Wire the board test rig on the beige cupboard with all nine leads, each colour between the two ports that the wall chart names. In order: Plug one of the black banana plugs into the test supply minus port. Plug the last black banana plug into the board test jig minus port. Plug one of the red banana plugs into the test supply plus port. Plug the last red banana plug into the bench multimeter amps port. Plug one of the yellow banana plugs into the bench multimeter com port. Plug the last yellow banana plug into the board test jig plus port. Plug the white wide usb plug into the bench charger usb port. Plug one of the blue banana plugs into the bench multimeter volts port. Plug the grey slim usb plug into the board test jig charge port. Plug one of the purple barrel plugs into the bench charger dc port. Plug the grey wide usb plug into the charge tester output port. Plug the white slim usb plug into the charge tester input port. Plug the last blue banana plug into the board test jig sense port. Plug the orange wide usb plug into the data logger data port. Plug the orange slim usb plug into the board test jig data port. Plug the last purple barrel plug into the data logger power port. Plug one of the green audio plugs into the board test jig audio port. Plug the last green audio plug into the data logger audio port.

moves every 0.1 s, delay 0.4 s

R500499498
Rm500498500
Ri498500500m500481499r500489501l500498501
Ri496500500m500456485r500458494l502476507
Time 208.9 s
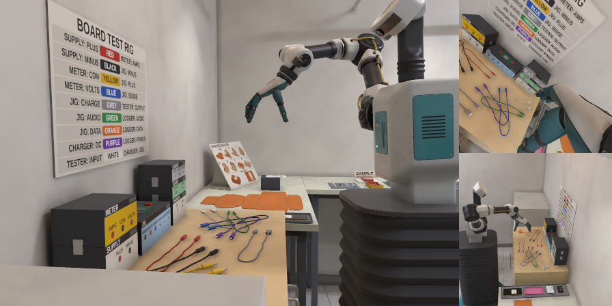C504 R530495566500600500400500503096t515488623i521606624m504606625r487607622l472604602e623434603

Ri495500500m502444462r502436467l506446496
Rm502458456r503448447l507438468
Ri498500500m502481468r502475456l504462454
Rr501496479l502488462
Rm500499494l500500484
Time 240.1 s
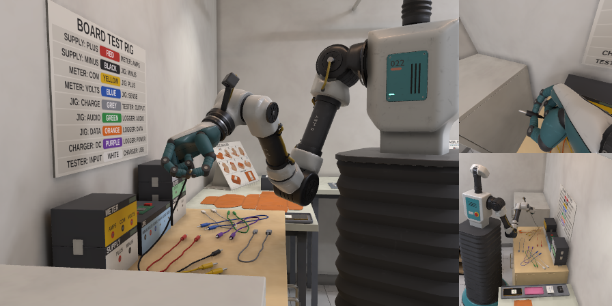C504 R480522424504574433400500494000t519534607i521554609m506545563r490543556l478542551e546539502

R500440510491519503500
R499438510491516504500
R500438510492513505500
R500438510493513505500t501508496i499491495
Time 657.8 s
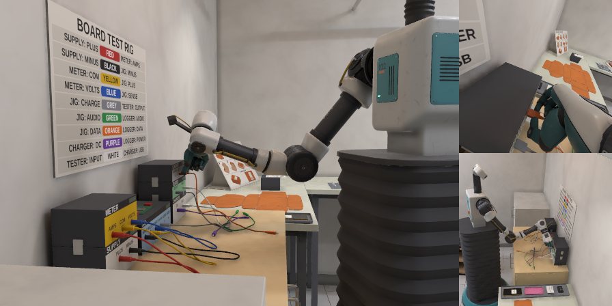C504 R461542570460591508510495599004t517533607i518559609m506545563r490543556l478542551e552528537

R497498498
hold
hold
R499498499t502511495i502489493
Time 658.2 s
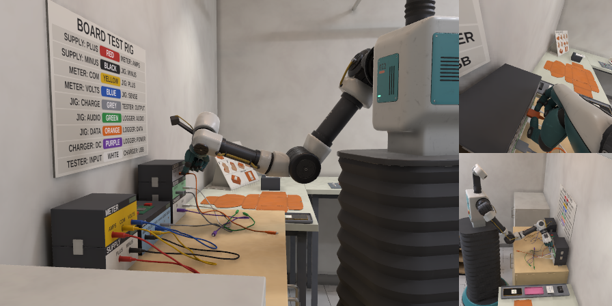C504 R461542570458590508510495599004t517533607i518559609m506545563r490543556l478542551e553529537

R501498499t499500500i500499500
Rt500498500i500502500
Rt500495501i500504500
R501498499t500494501i499507499m500499503r500499502l500499501
R502496499t500496500m500499506r500498504l501497503
R504493498t500500499i499503499r500499503l500499504
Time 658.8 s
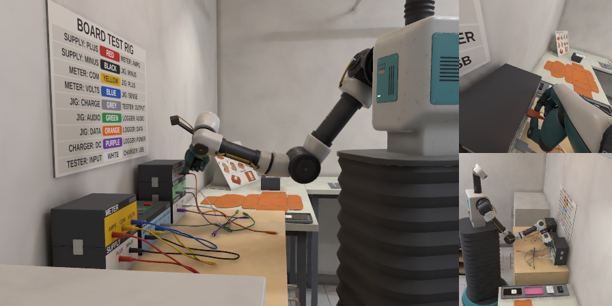C504 R461542570458590508510495599005t517532607i518560609m506545563r490543556l478542551e554530537

R505489498m500500506r500499506l500499503
R508486498i500499499m500500506l500501504
R512484497i500499500r500499505l501499505
R519485496r500500502
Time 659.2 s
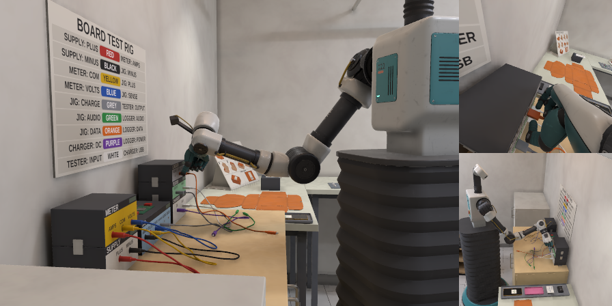C504 R461542570458591508509495599013t517527607i517566608m506544567r490541559l479540553e554530537

R526487494500499500500m500500501r500500502
R527489486498495501500
R526490476496490501500
R527490463496488501500
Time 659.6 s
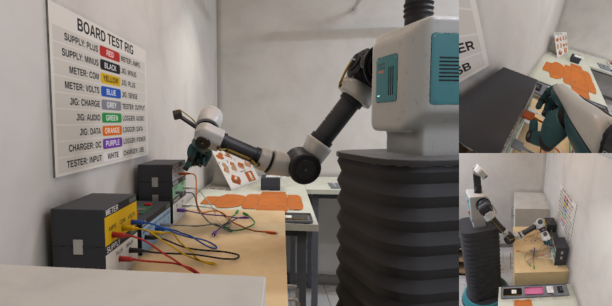C504 R464537570458590508510495599012t517528607i517566608m506543573r490540564l479540558e554530538

R529490454497488500500
R527493451499484500500
R521497455500478500500
R514502464500472500500
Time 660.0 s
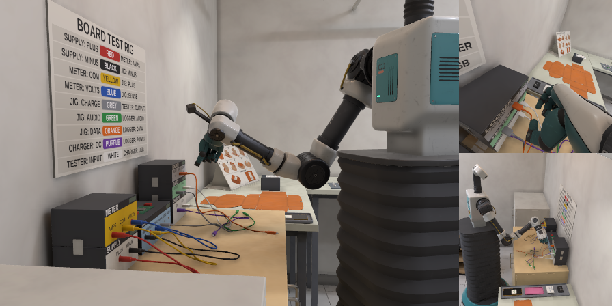C504 R474533564457590502501498600011t517528606i517566608m506543574r490540566l479539559e560534538

R508504471499470500500
R504505475499469500500
R502505476500468501500
R501506477500468501500
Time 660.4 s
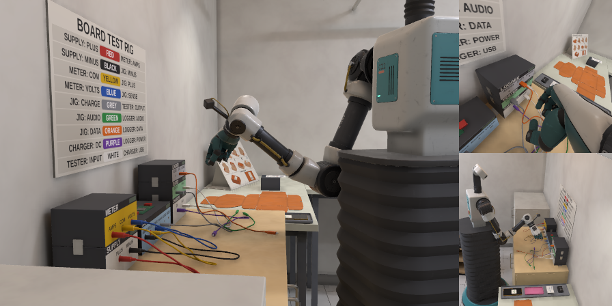C504 R483532546457590491478499598011t517528606i517566608m506543574r490540566l479539559e570539524

R502507476500469500500
R502507477500469500500
R503508477500469500500
R504509479499468500500
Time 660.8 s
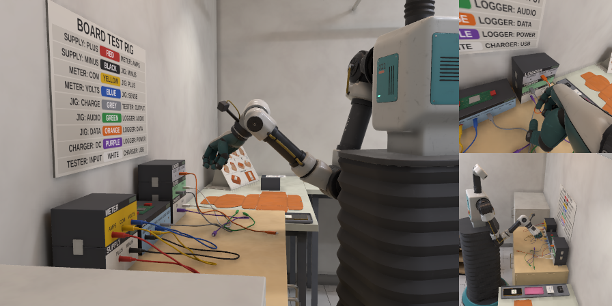C504 R485534536464590475441500581011t517528606i517566608m506543574r490540566l479539559e578541524

R507511480499469500500
R509512483499469500500
R512513484500469500500
R514513487500468500500
